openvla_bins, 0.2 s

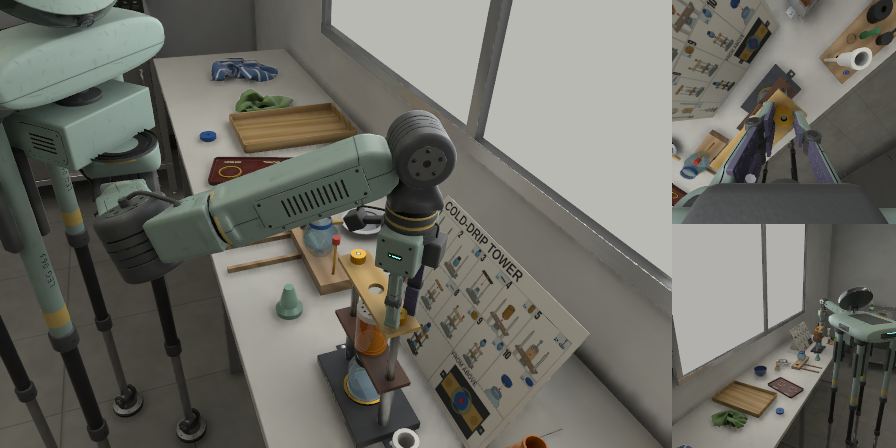R 85 117 730, -4 82 57, -45 50 -74, 24. Base. Camera 785, 4 -82 -57

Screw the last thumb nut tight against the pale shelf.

128 128 128 125 197 177 38 128 128 128
